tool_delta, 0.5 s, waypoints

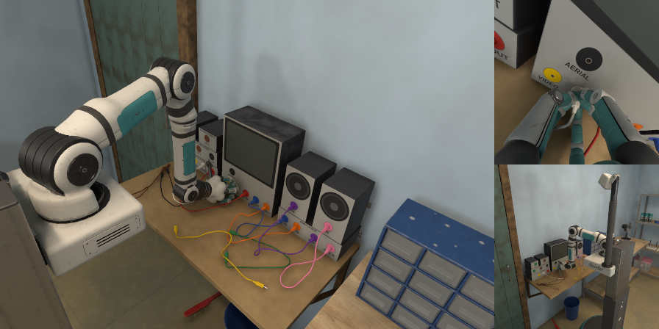R -8 805 1040, 63 42 66, 60 28 -75, 8, tips 0 -8 146, 9 -1 146, 7 9 146, -9 14 144, -11 -4 146. Base. Camera 853, 4 55 83, 100 -7 0

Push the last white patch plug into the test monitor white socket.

R506499514500499500513t500525481i468509471m479471470r517475477l535511470 B500500500
